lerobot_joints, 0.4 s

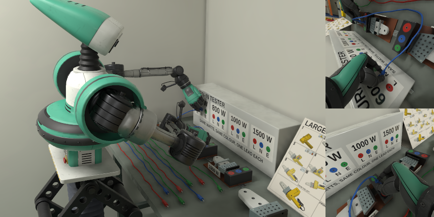R joints 59 3 -88 83 -1 -86 155, 530 120 876, 57 46 -68, 60 -80 -3, 0, tips 14 37 123, 17 57 126, 7 45 63, -11 43 56, -22 42 51. L joints 73 50 -69 55 102 -61 -120, 647 390 923, 61 21 -77, 12 93 35, 0, tips 15 -35 124, 17 -55 126, 6 -45 63, -10 -43 56, -22 -41 51. Torso joints 292. Base. Camera -221 -1143 1559, 38 86 -34, 91 -41 -2
{"right_j1.pos": 59.1, "right_j2.pos": 3.2, "right_j3.pos": -88.2, "right_j4.pos": 82.5, "right_j5.pos": -0.5, "right_j6.pos": -86.0, "right_j7.pos": 155.2, "right_grip.pos": 0, "right_thumb_x.pos": 14.0, "right_thumb_y.pos": 37.2, "right_thumb_z.pos": 123.5, "right_index_x.pos": 16.7, "right_index_y.pos": 57.5, "right_index_z.pos": 125.6, "right_middle_x.pos": 6.8, "right_middle_y.pos": 45.3, "right_middle_z.pos": 63.1, "right_ring_x.pos": -10.5, "right_ring_y.pos": 43.2, "right_ring_z.pos": 55.8, "right_little_x.pos": -22.2, "right_little_y.pos": 41.9, "right_little_z.pos": 51.0, "left_j1.pos": 72.8, "left_j2.pos": 50.3, "left_j3.pos": -68.7, "left_j4.pos": 54.8, "left_j5.pos": 102.1, "left_j6.pos": -60.8, "left_j7.pos": -120.2, "left_grip.pos": 0, "left_thumb_x.pos": 14.9, "left_thumb_y.pos": -35.1, "left_thumb_z.pos": 124.2, "left_index_x.pos": 16.8, "left_index_y.pos": -55.3, "left_index_z.pos": 126.1, "left_middle_x.pos": 6.4, "left_middle_y.pos": -45.4, "left_middle_z.pos": 62.8, "left_ring_x.pos": -10.2, "left_ring_y.pos": -43.1, "left_ring_z.pos": 56.2, "left_little_x.pos": -21.9, "left_little_y.pos": -41.5, "left_little_z.pos": 50.7, "t1.pos": 291.7, "forward.pos": 0.0, "left.pos": 0.0, "turn_left.pos": 0.0}

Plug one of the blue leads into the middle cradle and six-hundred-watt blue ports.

{"right_j1.pos": 58.9, "right_j2.pos": 3.0, "right_j3.pos": -89.9, "right_j4.pos": 80.5, "right_j5.pos": -1.8, "right_j6.pos": -83.6, "right_j7.pos": 154.2, "right_grip.pos": 0, "right_thumb_x.pos": 17.6, "right_thumb_y.pos": 65.9, "right_thumb_z.pos": 109.8, "right_index_x.pos": 21.5, "right_index_y.pos": 26.8, "right_index_z.pos": 109.7, "right_middle_x.pos": 6.7, "right_middle_y.pos": 45.3, "right_middle_z.pos": 63.6, "right_ring_x.pos": -10.8, "right_ring_y.pos": 43.4, "right_ring_z.pos": 55.5, "right_little_x.pos": -21.9, "right_little_y.pos": 41.9, "right_little_z.pos": 51.0, "left_j1.pos": 74.8, "left_j2.pos": 45.3, "left_j3.pos": -68.8, "left_j4.pos": 46.3, "left_j5.pos": 101.5, "left_j6.pos": -63.5, "left_j7.pos": -125.7, "left_grip.pos": 0, "left_thumb_x.pos": 16.8, "left_thumb_y.pos": -64.5, "left_thumb_z.pos": 111.8, "left_index_x.pos": 21.8, "left_index_y.pos": -24.7, "left_index_z.pos": 110.4, "left_middle_x.pos": 6.5, "left_middle_y.pos": -45.4, "left_middle_z.pos": 62.7, "left_ring_x.pos": -10.8, "left_ring_y.pos": -43.6, "left_ring_z.pos": 55.8, "left_little_x.pos": -21.6, "left_little_y.pos": -41.5, "left_little_z.pos": 50.6, "t1.pos": 291.2, "forward.pos": 0.0, "left.pos": -0.4, "turn_left.pos": -0.1}
